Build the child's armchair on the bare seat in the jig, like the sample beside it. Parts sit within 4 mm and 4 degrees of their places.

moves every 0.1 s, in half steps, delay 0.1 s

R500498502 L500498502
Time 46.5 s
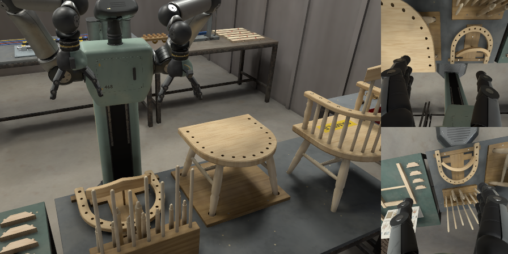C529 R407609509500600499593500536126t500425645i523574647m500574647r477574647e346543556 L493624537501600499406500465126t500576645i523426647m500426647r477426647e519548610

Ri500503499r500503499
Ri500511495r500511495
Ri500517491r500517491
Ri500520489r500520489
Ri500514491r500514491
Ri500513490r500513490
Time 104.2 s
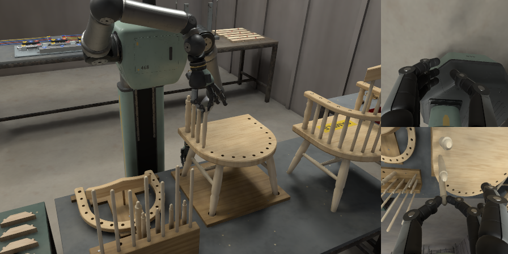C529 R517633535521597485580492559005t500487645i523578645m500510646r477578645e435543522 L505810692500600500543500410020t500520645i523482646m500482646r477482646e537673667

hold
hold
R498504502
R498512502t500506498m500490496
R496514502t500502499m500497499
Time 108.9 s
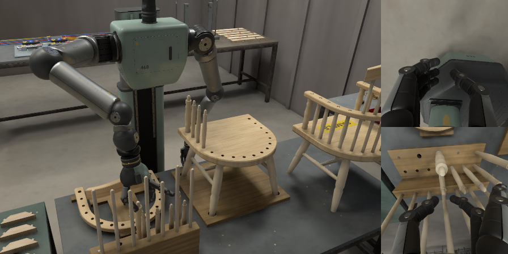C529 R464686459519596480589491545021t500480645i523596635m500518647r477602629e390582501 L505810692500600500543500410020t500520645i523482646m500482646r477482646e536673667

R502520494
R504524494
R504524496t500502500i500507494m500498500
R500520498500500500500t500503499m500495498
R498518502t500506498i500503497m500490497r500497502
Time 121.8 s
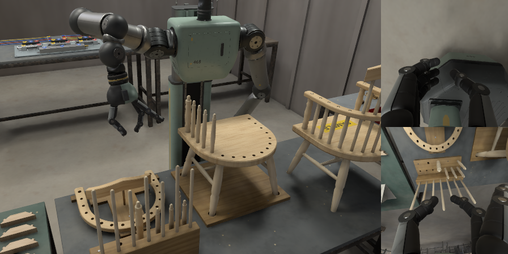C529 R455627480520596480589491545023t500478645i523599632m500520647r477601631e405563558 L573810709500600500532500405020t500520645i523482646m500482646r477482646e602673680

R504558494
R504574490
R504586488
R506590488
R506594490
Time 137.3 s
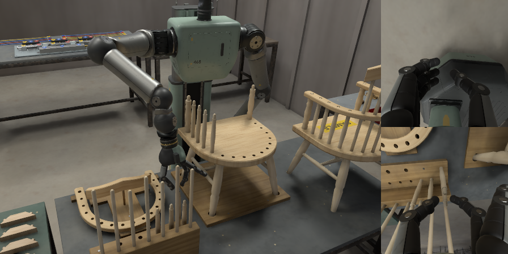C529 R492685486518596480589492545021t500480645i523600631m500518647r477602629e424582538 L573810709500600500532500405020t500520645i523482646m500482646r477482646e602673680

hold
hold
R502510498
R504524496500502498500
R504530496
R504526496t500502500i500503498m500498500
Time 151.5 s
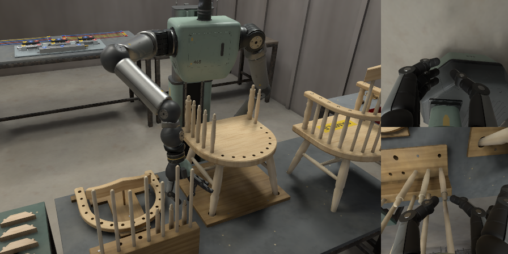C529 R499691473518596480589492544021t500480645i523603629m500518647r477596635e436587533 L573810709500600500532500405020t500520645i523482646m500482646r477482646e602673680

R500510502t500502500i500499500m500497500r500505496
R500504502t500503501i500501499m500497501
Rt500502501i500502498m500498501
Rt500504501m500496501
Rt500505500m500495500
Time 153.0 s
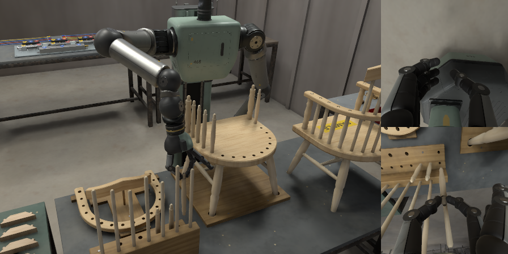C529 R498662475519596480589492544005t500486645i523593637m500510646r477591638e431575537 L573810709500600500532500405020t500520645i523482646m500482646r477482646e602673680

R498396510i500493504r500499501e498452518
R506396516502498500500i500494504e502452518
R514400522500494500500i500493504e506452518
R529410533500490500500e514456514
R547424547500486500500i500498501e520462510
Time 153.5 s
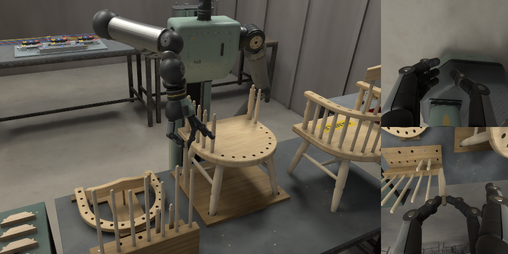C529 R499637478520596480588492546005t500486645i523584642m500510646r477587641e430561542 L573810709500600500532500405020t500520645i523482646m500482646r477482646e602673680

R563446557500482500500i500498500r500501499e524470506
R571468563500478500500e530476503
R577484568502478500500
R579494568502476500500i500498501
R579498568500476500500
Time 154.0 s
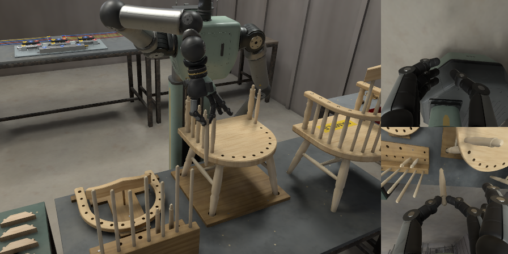C529 R518624496523596485577492563005t500486645i523580644m500510646r477584643e436553544 L573810709500600500532500405020t500520645i523482646m500482646r477482646e602673680

R579498568500478500500
R577498572500480500500e544488495
R575500573500480498500e546486497
R573500575500482498500e546488499
R569500575500484500500
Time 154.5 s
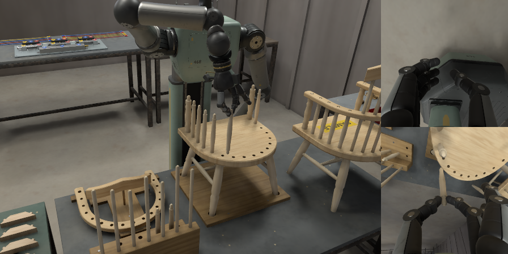C529 R540624515525596489563492577005t500486645i523578645m500510646r477584643e448550542 L573810709500600500532500405020t500520645i523482646m500482646r477482646e602673680

R566498577500486500500
R564498581502488498500
R562500581502490498500
R562500581500490500500e562488509
R562500581500490500500e566486513
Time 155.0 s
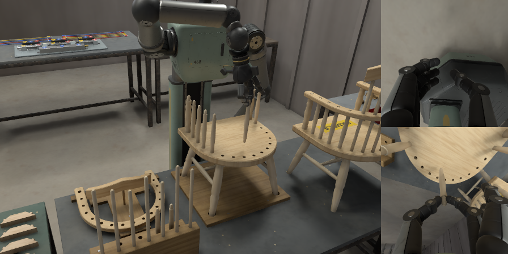C529 R558625537526596493554492584005t500486645i523578645m500510646r477584643e463548542 L573810709500600500532500405020t500520645i523482646m500482646r477482646e602673680

R564498583500488500500e566490515
R562498581500490498500e566494517
R560500581500490498500e568494521
R562500581500490500500
R562500583500490500500
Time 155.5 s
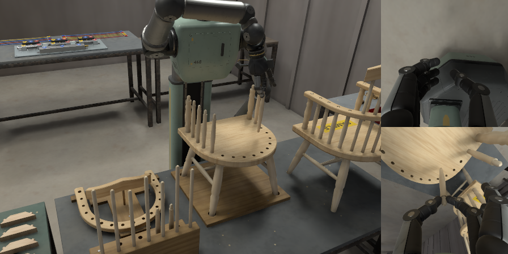C529 R576625560527596495545492589005t500486645i523578645m500510646r477584643e482545547 L573810709500600500532500405020t500520645i523482646m500482646r477482646e602673680

R560500581500490498500
R560498579500490498500
R547498561500492500500
R531498545500494500500
R514498522500496498500
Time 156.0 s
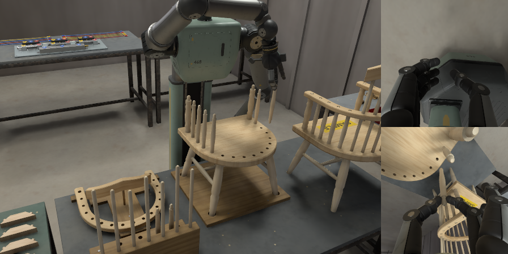C529 R592626579526596497538493592005t500486645i523578645m500510646r477584643e502545557 L573810709500600500532500405020t500520645i523482646m500482646r477482646e602673680

hold
hold
hold
hold
hold
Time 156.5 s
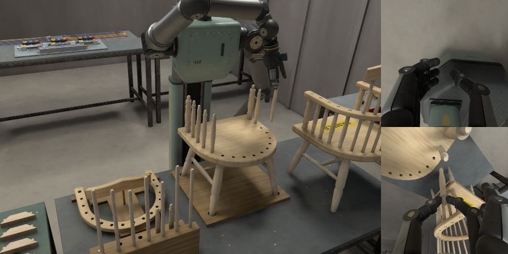C529 R593625581527596498536492593005t500486645i523578645m500510646r477584643e504545558 L573810709500600500532500405020t500520645i523482646m500482646r477482646e602673680

hold
R496500502
hold
R496498502
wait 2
R482502498e490494498
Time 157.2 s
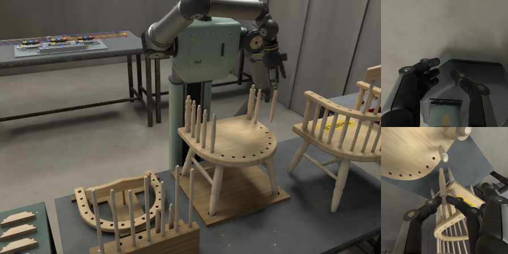C529 R593626581527596498536492593005t500486645i523578645m500510646r477584643e503545558 L573810709500600500532500405020t500520645i523482646m500482646r477482646e602673680

R468506495500500502500
R456506493
R454510493498500502500
R468512495
R486514500
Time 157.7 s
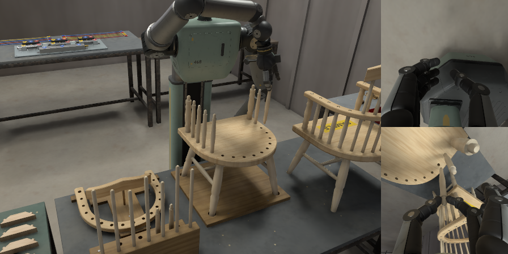C529 R585628579526596497536493593005t500486645i523578645m500510646r477584643e498544555 L573810709500600500532500405020t500520645i523482646m500482646r477482646e602673680

R494516502
R496518502
R496518500
R496514500
R498508502
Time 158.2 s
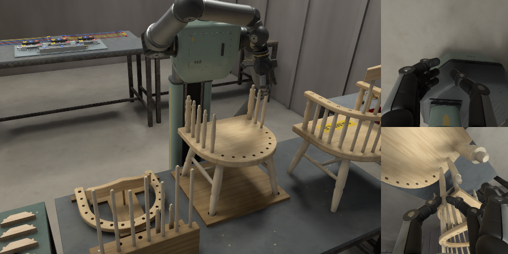C529 R583632579526597496536494593005t500486645i523578645m500510646r477584643e498547553 L573810709500600500532500405020t500520645i523482646m500482646r477482646e602673680

hold
R498498502
hold
hold
R498504502
R498512502t500507497m500491496r500504498
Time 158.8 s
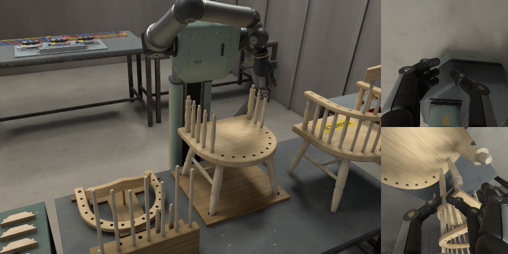C529 R583634579526597497536494593005t500486645i523578645m500510646r477584643e498547552 L573810709500600500532500405020t500520645i523482646m500482646r477482646e602673680

R498516502t500502499m500497499r500501499
R498512500t500499500m500501500r500499500
Rr500499501
Rt500499500
R496498502t500499500m500501500
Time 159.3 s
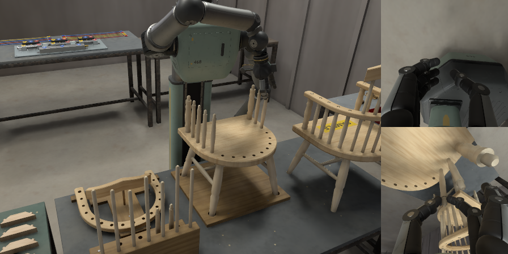C529 R583637579526597497536494593008t500486645i523578645m500511647r477584643e499549552 L573810709500600500532500405020t500520645i523482646m500482646r477482646e602673680

Rt500496500i500504498m500504500r500502499
Rt500493500i500511494m500508500r500508495
R498496500t500494500i500516491m500506500r500509494
R498480500t500497500i500516490r500512491
R496462500i500514490
R490446496500502500500i500510493r500505496
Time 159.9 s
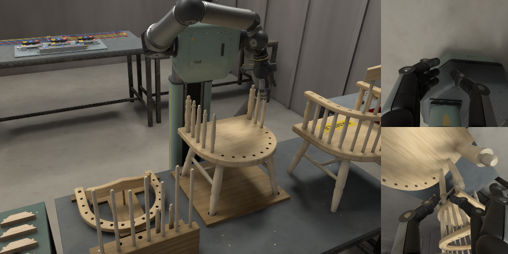C529 R583635579526597497536494593021t500479645i523592637m500518647r477593637e498548552 L573810709500600500532500405020t500520645i523482646m500482646r477482646e602673680

R480442486500504500500r500504497e468468507
R457460461500508500500i500503497r500504497
R437484441500512500500
R425496429500516500500i500503497r500504496
R423500426500516500500i500504496
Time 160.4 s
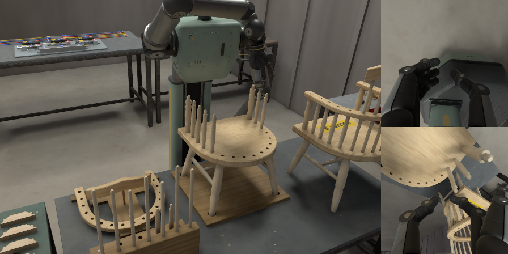C529 R575624571526597495542493591021t500479645i523599632m500518647r477599633e486543550 L573810709500600500532500405020t500520645i523482646m500482646r477482646e602673680

R423500428500516500500i500504496r500504496e418508476
R423498428500516500500i500504496r500504496e416506484
R423498428500516500500r500504496e418508488
R425500429500514500500i500504496
R425500429500514500500
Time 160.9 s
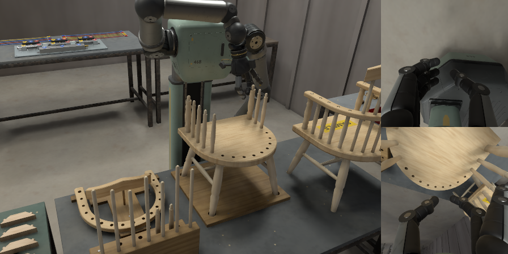C529 R554624550525596492555493583021t500479645i523599632m500518647r477598633e463546544 L573810709500600500532500405020t500520645i523482646m500482646r477482646e602673680

R425500431500516500500
R423498428500516500500r500504496
R423498428500516500500e434512507
R423500428500516500500i500504496e438510511
R425500429498516500500r500507494e446496521
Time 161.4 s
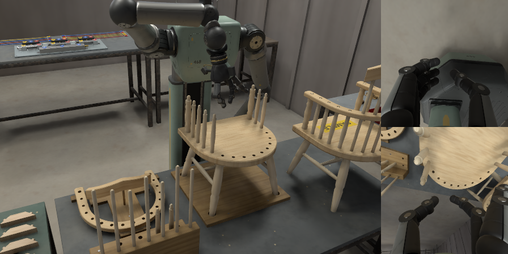C529 R534625530524596489567492574021t500479645i523599632m500518647r477598633e443550543 L573810709500600500532500405020t500520645i523482646m500482646r477482646e602673680

R425498427498516502500e450496521
R425496429500516500500r500504496e456508513
R425500429500516500500i500504496e458516509
R425502427500516500500e464516507
R427508429500516500500r500503497e470516505
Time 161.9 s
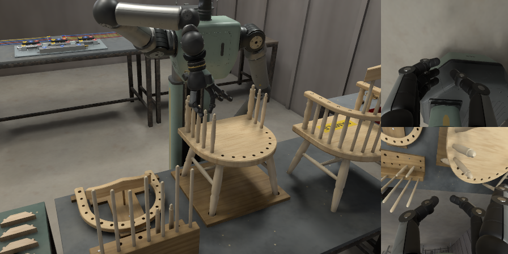C529 R514625509523596485577492563021t500479645i523599633m500518647r477601631e429552547 L573810709500600500532500405020t500520645i523482646m500482646r477482646e602673680

R429516429498516500500r500504496
R433526431498514500500i500504496r500504496
R437538433500514500500r500504496
R443554435500512502500r500504496
R453566441498510502500r500504496
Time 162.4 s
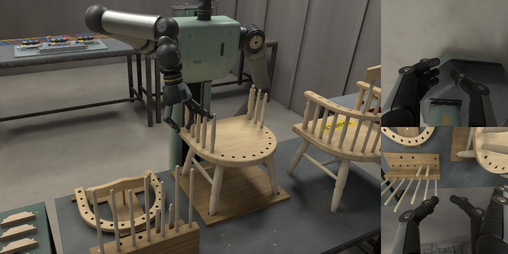C529 R495631489521596483585491552021t500479645i523598633m500518647r477599633e422559547 L573810709500600500532500405020t500520645i523482646m500482646r477482646e602673680

R463578451498510500500i500504496
R473584459498508500500
R483592468
R493598474500502500500i500506494r500504496
R500600480
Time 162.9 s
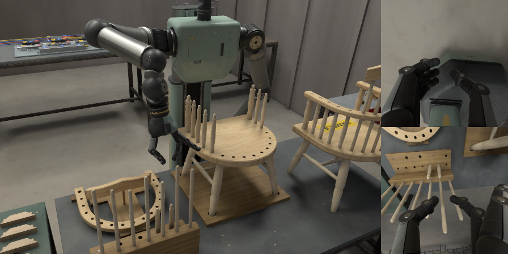C529 R485653475519596481589492545021t500479645i523598633m500518647r477598633e422570542 L573810709500600500532500405020t500520645i523482646m500482646r477482646e602673680

R504600486498502500500e516544480
R504592490i500504496e514540484
R504584492r500504496e518538484
R504564494
R502542496
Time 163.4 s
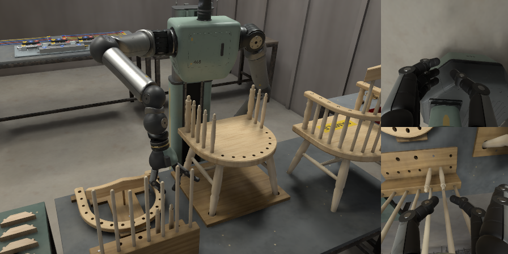C529 R486680471518596481589492544021t500479645i523599633m500518647r477598633e427582537 L573810709500600500532500405020t500520645i523482646m500482646r477482646e602673680

R502518498
Ri500504496r500504496
hold
Rr500506494
R500498502
Ri500504496
R502498502r500504496
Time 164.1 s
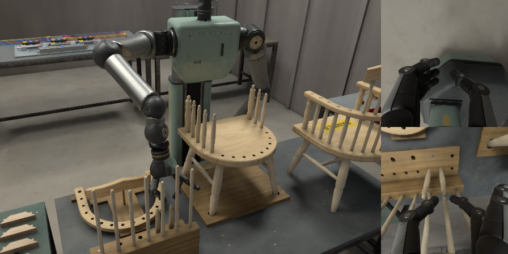C529 R486686470518596481589492544021t500479645i523598633m500518647r477599632e429585535 L573810709500600500532500405020t500520645i523482646m500482646r477482646e602673680

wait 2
Ri500504496
hold
Rr500504496
R502504500
R504514496i500504496
R504520494
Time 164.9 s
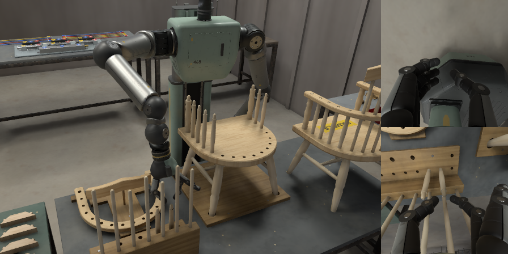C529 R487687469518596481589492544021t500479645i523598634m500518647r477598633e429585535 L573810709500600500532500405020t500520645i523482646m500482646r477482646e602673680

R504522494500500498500r500504496
R502522496i500505495m500499500
R500520500t500504499i500504496m500494498r500503497
R500514500498500500500t500501500i500505495m500499500r500505496
R500508502t500504500m500496500
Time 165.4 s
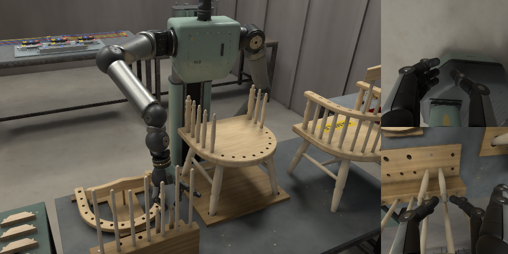C529 R488693468519596481589491544018t500480645i523597634m500516646r477598634e432589534 L573810709500600500532500405020t500520645i523482646m500482646r477482646e602673680

Rt500504500m500497501
Rt500504500
R500498502t500505500m500495500
Rt500504500m500495500
R500488502t500504500m500495500
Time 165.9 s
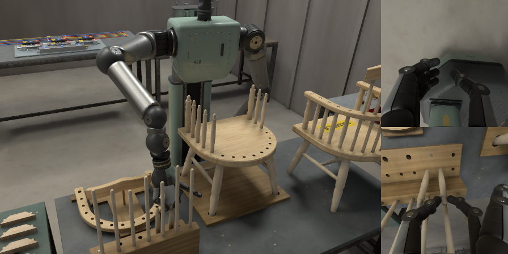C529 R488694468519596480589491544009t500485645i523598633m500512647r477602630e432590534 L573810709500600500532500405020t500520645i523482646m500482646r477482646e602673680

R500470502t500501499m500496498r500501499
R500450502t500504498i500503498m500492496r500499501
R498432504t500507496i500499501m500487493r500495504
R498414506t500508497i500496503m500488495r500492506e488454512
R496400508t500509497i500493505r500493506e488448514
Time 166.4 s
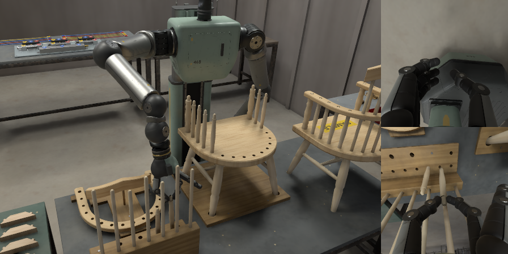C529 R488684468519596480589491544006t500486645i523599633m500510646r477600631e429585535 L573810709500600500532500405020t500520645i523482646m500482646r477482646e602673680

R498392510i500493505r500494505e488448516
R498390510t500508497i500493505r500493504e490448518
R496392510i500493504m500488495e494450518
R496392510i500494504r500497502
R502394512500498500500
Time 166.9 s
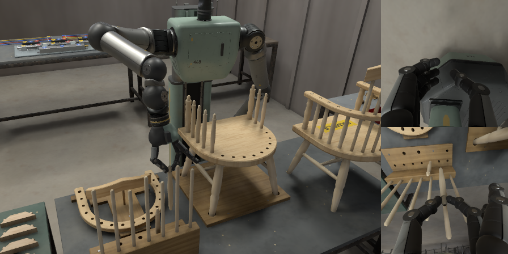C529 R486653471519596480589491544006t500487644i523587641m500510646r477586642e425571540 L573810709500600500532500405020t500520645i523482646m500482646r477482646e602673680

R512394518500496500500i500495502
R529404531502494500500i500498501r500503498
R547422545502492502500e520456510
R565440555500488502500i500497502e524460508
R577462564500484500500e524474502
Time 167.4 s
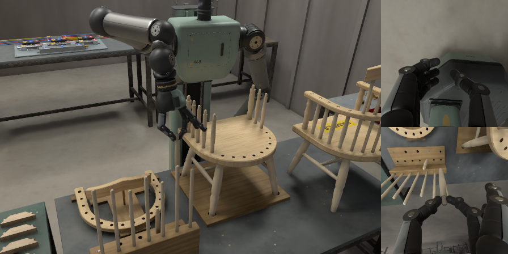C529 R494628479520596481587491549006t500487644i523584643m500510646r477586642e427559544 L573810709500600500532500405020t500520645i523482646m500482646r477482646e602673680

R583482566500484500500i500498501e528484497
R585494566500484500500e532488493
R585498564500484500500e536488493
R585498566502484500500
R583498566502484498500
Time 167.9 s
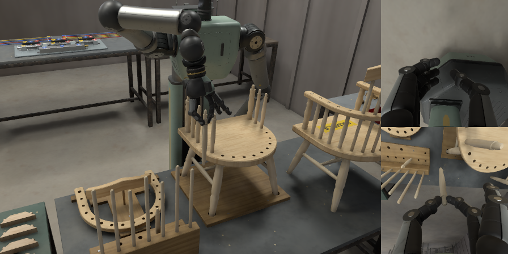C529 R517624496522596484578492562006t500487644i523581644m500510646r477586642e435554544 L573810709500600500532500405020t500520645i523482646m500482646r477482646e602673680

R585498568500484498500i500499500
R581498568500484500500
R583498570500486500500e558484497
R581498570500488498500i500497501e558484499
R579498572500488498500e560488499
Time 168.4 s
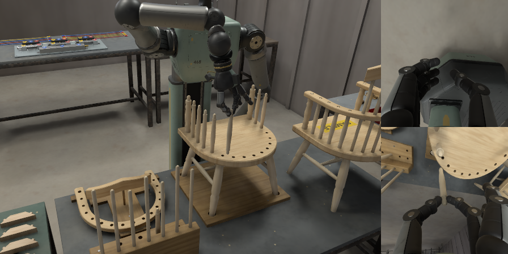C529 R540624515524596488569492572006t500487644i523580644m500510646r477586642e449551542 L573810709500600500532500405020t500520645i523482646m500482646r477482646e602673680

R577500576500488500500
R577498576500490500500
R577498574500490498500
R575500573500490498500
R575500575500490498500e574490517
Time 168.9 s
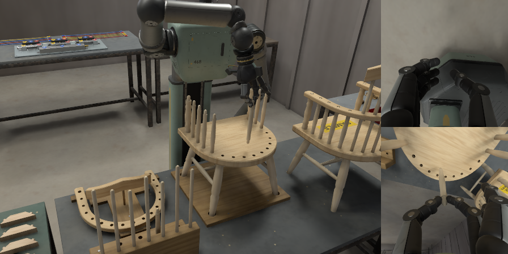C529 R562624535526596490561492579006t500487644i523578645m500510646r477586642e467548542 L573810709500600500532500405020t500520645i523482646m500482646r477482646e602673680

R573498575500492500500
R573498575500492500500
R575498573500490498500
R573500573500490498500
R573500575500490500500
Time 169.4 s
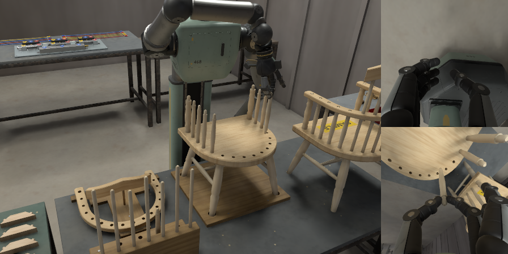C529 R583625556526596493554492584006t500487644i523578645m500510646r477586642e489546549 L573810709500600500532500405020t500520645i523482646m500482646r477482646e602673680

R563498565500492500500e567496539
R547498551500494498500e547496533
R529498533
hold
R498498502
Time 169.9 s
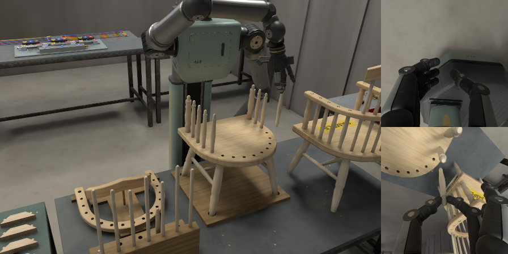C529 R597625570527596494549492587006t500487644i523578645m500510646r477586642e505546558 L573810709500600500532500405020t500520645i523482646m500482646r477482646e602673680

R496498500
hold
hold
hold
R496498500
R494498500
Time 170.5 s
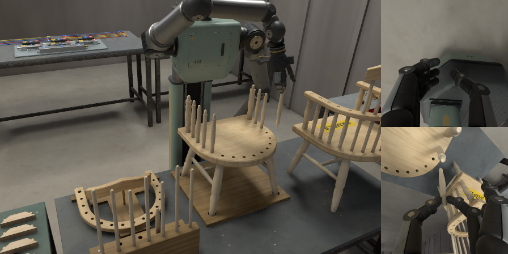C529 R597625570527596494549492587006t500487644i523578645m500510646r477586642e505546558 L573810709500600500532500405020t500520645i523482646m500482646r477482646e602673680

hold
hold
R498498502
R496500502
R484502500
R470506499
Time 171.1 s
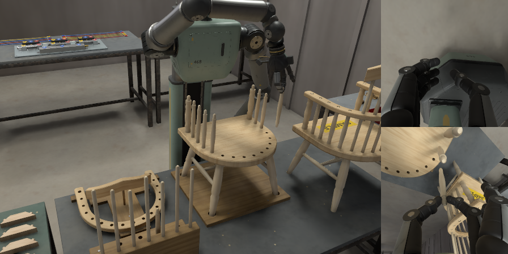C529 R596625569527596494549492587006t500487644i523578645m500510646r477586642e505546557 L573810709500600500532500405020t500520645i523482646m500482646r477482646e602673680

R458510499500498502500
R456510497
R470512497
R486516500
R494516502
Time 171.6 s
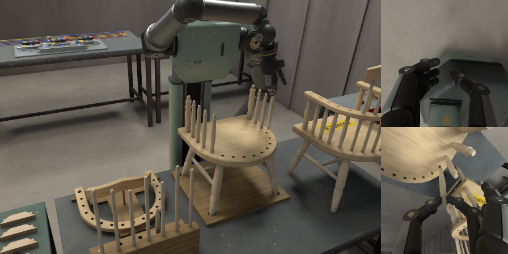C529 R588629569526596494549492587006t500487644i523578645m500510646r477586642e498547553 L573810709500600500532500405020t500520645i523482646m500482646r477482646e602673680

R496516502
R498516502
R498514502
R498508502
hold
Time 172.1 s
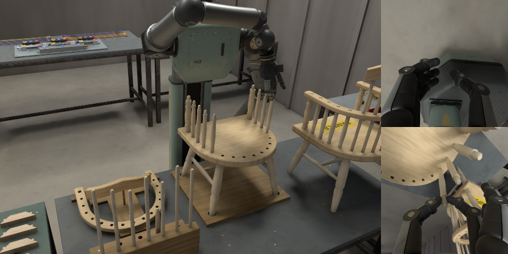C529 R587633569526596494549492587006t500487644i523578645m500510646r477586642e499549551 L573810709500600500532500405020t500520645i523482646m500482646r477482646e602673680

hold
hold
R496504500
R496512500t500506498m500491497r500502499
R498514500t500502499m500497499r500501500
R498512502t500499500m500501500
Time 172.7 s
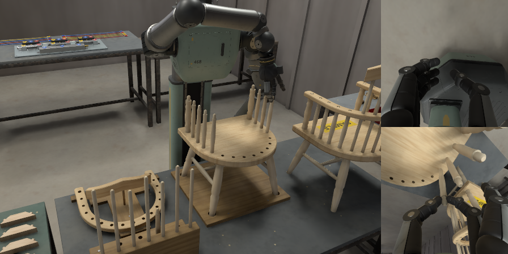C529 R587635569526596494549492587006t500487645i523578645m500511647r477587641e499550551 L573810709500600500532500405020t500520645i523482646m500482646r477482646e602673680

hold
Rt500499500
Rt500499500m500501500
Rt500496500i500502499m500503500
Rt500493500i500509495m500507500r500507495
R498494500t500494500i500514492m500506500r500506496
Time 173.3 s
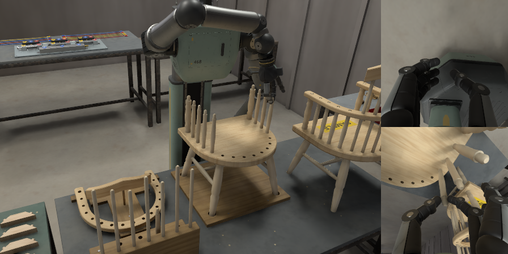C529 R587637569526596494549492587012t500484645i523578645m500514647r477586642e500551550 L573810709500600500532500405020t500520645i523482646m500482646r477482646e602673680

R498478502t500497500i500514492m500504500r500511492
R496460500i500512492
R486446494498502500500i500510493r500512490e482468514
R474442481500504500500i500508494e468466509
R449460463500508500500i500506496r500508493
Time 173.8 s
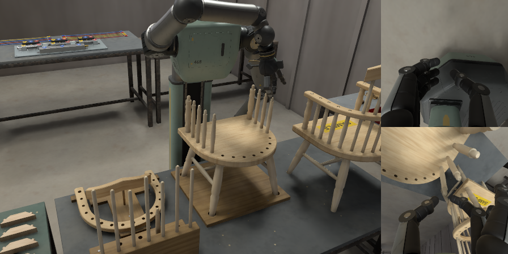C529 R586628567526596493549493587021t500479645i523597634m500519647r477596635e497547552 L573810709500600500532500405020t500520645i523482646m500482646r477482646e602673680

R427484443500510500500i500505496
R417498432500512500500
R413500432500512500500r500503498
R415500434500512500500i500502498e416504478
R415500434500512500500r500504497
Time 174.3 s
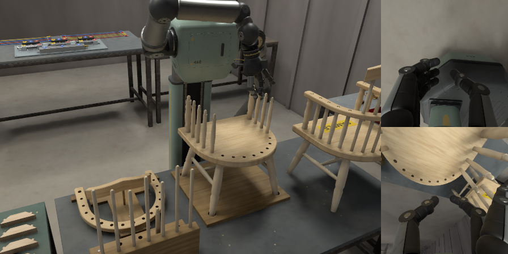C529 R566624551526596491558492581021t500479645i523600631m500519647r477600632e477546545 L573810709500600500532500405020t500520645i523482646m500482646r477482646e602673680

R413498434500512500500
R411500432500512502500
R413500432500514502500
R415498432500514500500e424510502
R417498434500512500500e428506511
